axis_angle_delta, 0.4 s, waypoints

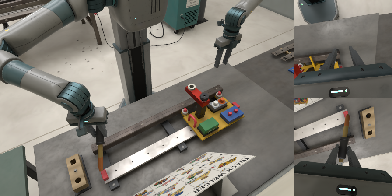R 482 -452 184, -7 7 -99, -49 -87 -3, 34. L 424 282 178, 0 0 -100, 4 100 0, 50. Base. Camera 926 -448 835, -58 30 -76, 51 86 -5

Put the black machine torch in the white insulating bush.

right position: -0.3 15.5 5.8; rotation: 0.53 0.77 -0.36 18.6; gripper: 0.0
left position: 0.0 0.0 0.0
base: 0.0 0.0 0.0
